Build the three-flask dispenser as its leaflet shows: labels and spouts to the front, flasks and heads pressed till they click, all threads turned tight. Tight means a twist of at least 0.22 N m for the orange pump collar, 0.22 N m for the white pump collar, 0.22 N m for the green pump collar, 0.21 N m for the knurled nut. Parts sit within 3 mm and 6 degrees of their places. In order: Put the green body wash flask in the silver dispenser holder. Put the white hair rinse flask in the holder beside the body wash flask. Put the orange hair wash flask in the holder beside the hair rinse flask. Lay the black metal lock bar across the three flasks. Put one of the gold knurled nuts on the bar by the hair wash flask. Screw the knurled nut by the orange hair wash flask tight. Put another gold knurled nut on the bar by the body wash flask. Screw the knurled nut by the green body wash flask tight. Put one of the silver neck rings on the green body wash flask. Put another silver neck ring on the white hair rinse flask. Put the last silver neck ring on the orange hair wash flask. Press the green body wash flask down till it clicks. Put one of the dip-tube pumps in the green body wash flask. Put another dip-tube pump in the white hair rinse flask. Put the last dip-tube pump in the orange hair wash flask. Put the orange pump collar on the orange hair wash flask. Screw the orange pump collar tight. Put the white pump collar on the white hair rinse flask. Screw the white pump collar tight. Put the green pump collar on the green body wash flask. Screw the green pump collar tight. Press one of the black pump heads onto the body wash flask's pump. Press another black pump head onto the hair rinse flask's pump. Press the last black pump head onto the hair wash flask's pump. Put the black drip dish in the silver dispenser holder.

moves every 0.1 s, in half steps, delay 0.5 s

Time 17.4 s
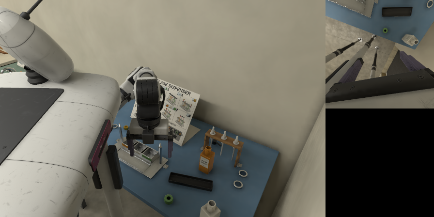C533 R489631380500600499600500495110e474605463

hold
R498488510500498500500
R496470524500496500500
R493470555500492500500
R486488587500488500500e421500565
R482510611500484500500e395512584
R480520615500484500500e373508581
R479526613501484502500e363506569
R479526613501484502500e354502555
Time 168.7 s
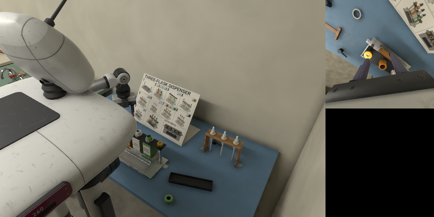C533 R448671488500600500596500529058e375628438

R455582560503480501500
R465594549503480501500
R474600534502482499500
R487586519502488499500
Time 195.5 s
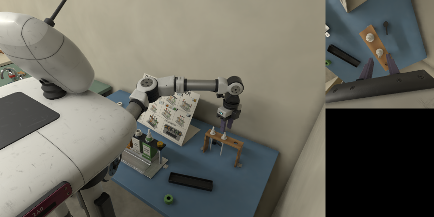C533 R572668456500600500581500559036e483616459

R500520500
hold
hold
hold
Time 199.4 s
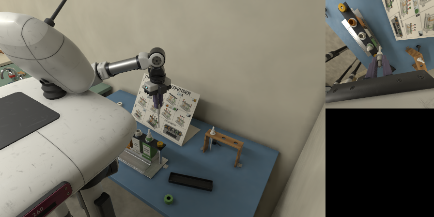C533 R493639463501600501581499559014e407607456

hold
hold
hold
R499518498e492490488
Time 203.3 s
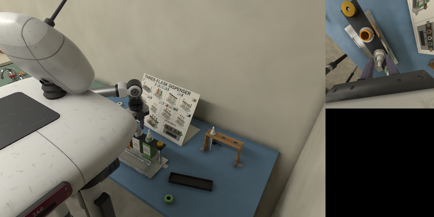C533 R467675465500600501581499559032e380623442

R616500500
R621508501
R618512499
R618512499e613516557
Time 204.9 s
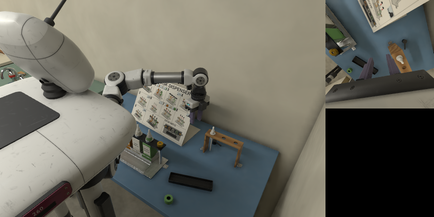C533 R540663465499600500581501559036e451613467

hold
hold
R499514498
R501530497
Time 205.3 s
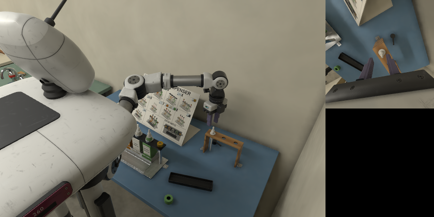C533 R559667465499600500581501559036e470616465

R499542498
R500542500
R500540500
R500536500
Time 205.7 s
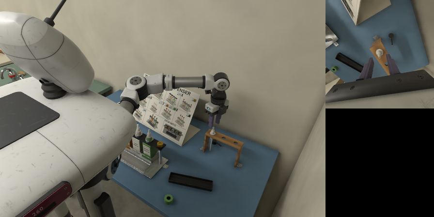C533 R560668466500600500581500559036e471617464

R500522500
hold
hold
R500500500500500500464
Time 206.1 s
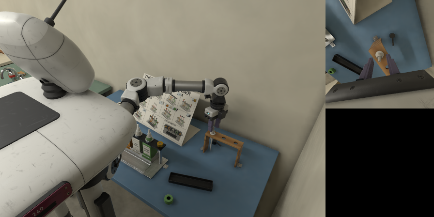C533 R560674465500600500581500559036e471620465

hold
hold
hold
hold
hold
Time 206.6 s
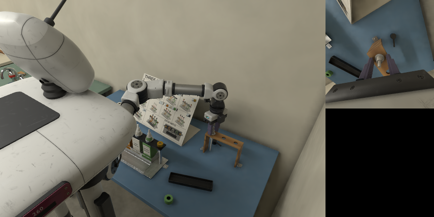C533 R560680465500600500581500559036e471622466

hold
hold
hold
hold
R500474500
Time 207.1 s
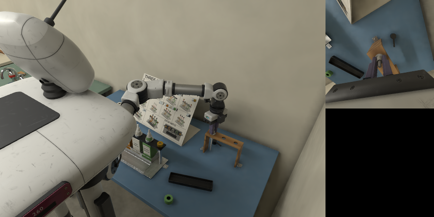C533 R560680465500600500581500559015e471622466

R500444500
R500410500
R500392500
R500382500
R497386499
R475400503
R446420507
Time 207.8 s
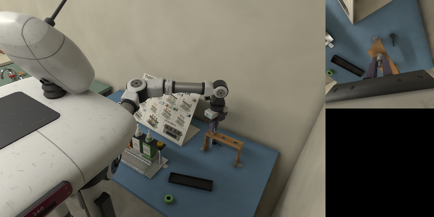C533 R560675465500600500581500559014e471620465

R415450510
R394476513
R385492512
R383498513
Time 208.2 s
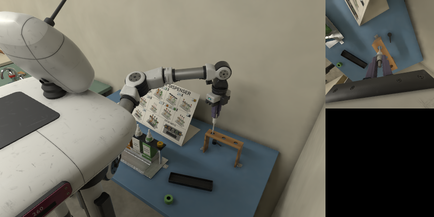C533 R560652465500600500581500559014e472610462

R382500511
R381500514
R381498514
R381498514
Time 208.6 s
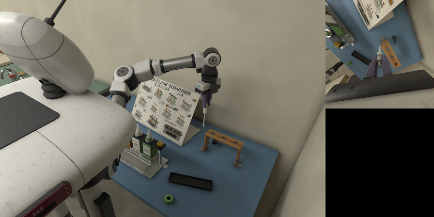C533 R545641467500600501581499559014e457604462

R382498511
R382498511
R383498513
R381500514
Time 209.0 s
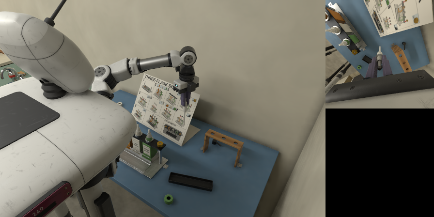C533 R521640469501600501581499559014e434604463

R381500514e404504442
R381500514e406492428
R382498511e414496427
R389502511498500501500e423496425
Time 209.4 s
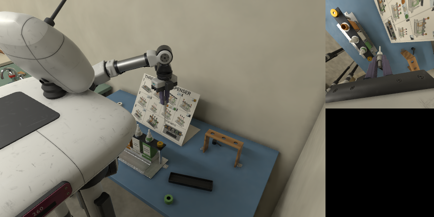C533 R497639471500600501581499559014e412607458

R412514509e442498439
R440522507
R471516504
R490506502
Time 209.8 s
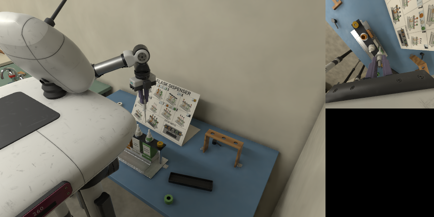C533 R473639474500600501581499559014e392609447

hold
hold
R499520498
R499540498
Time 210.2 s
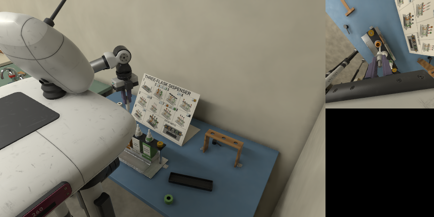C533 R454641475500600500581500559014e379610435

R499554498
R499558498
R500562500502500499500
R500562500
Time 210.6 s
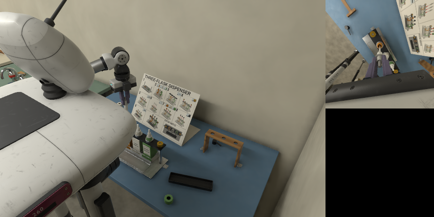C533 R453642475500600500581500559014e378611434

R500556500
R499544498
R500526500
R500510500
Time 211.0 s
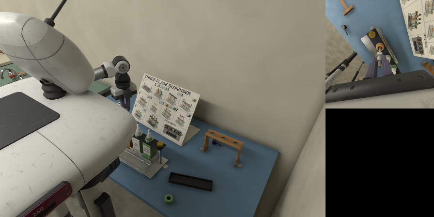C533 R453653475500600500581500559014e376616434

hold
hold
R500508500
R499518498
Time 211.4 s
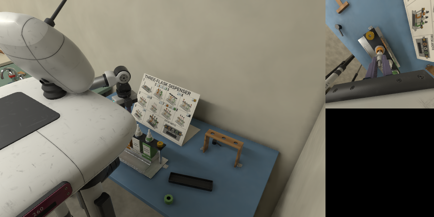C533 R453664475500600501581500559014e374622435

R499526498
R500526500499500498500
R500526500
R500524500
R500524500
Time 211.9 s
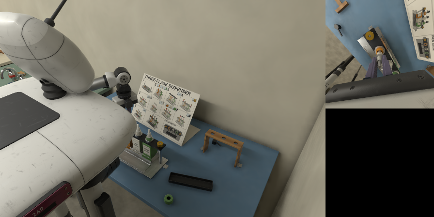C533 R453665475500600501581500559014e374623435

R500522500
R500514500
hold
hold
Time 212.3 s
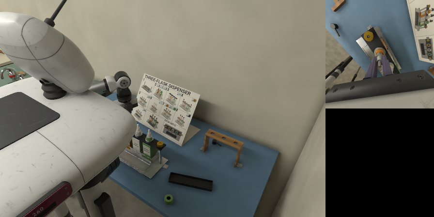C533 R453670475501600501581499559014e373626435

hold
R500500500500500500518
hold
hold
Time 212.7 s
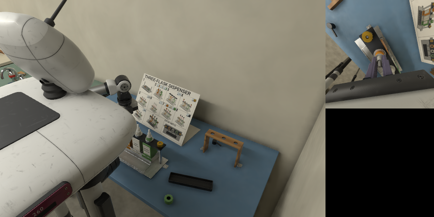C533 R453675475501600500581499559014e373628435

hold
hold
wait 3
R500474500
R501446502
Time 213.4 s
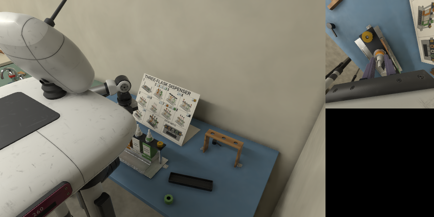C533 R453675475501600501581499559026e373628435

R509426511500496500500
R518428525500492500524
R539456553500484500500e546458539
R556492576501476502500
R562530584501472502500
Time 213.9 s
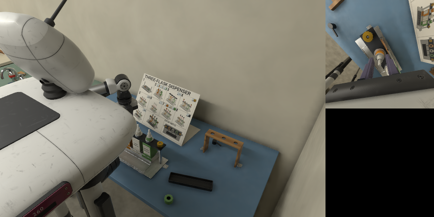C533 R453673475501600500581499559032e373627435

R558556579500470500500
R542582560500470500500
R529596540502472499500
R515590519502480499500
